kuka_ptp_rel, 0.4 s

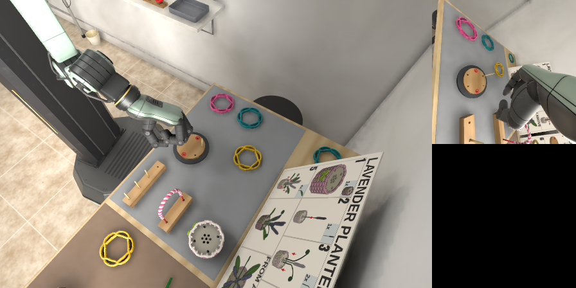R joints 24 1 128 18 -87 -59, 535 -138 113, 25 -37 -89, 84 54 1, 4, tips 22 40 129, 24 73 131, 7 52 89, -13 48 79. Torso joints 614. Camera 791 -397 700, -22 46 -86, 92 40 -2

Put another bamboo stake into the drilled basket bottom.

PTP_REL {A1 12.41, A2 -1.17, A3 -0.45, A4 6.84, A5 -1.73, A6 -8.43}
GRIP(4.3)
